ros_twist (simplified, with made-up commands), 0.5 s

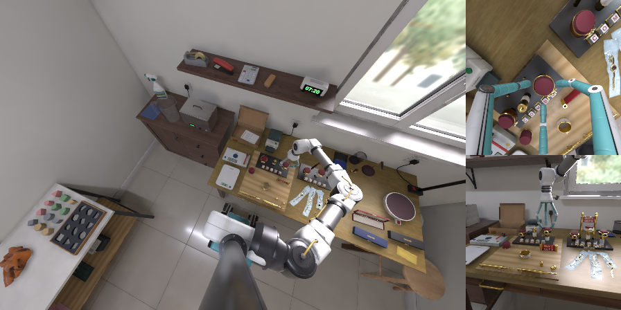R 613 -192 130, 1 0 -100, -97 -24 -1, 62, tips 0 -38 199, 32 18 199, -32 18 199. Base. Camera 34 15 1258, 39 17 -91, 38 -92 -1

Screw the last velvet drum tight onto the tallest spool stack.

twist: {linear: {x: -0.060, y: 0.116, z: 0.005}, angular: {x: -0.01, y: 0.01, z: 1.86}}
gripper: {position: 0.062}
thumb: {thumb_x: 0.000, thumb_y: 0.000, thumb_z: 0.000}
index: {index_x: 0.000, index_y: 0.000, index_z: 0.000}
middle: {middle_x: 0.000, middle_y: 0.000, middle_z: 0.000}
cmd_vel: {linear: {x: 0.000, y: 0.000}, angular: {z: 0.000}}
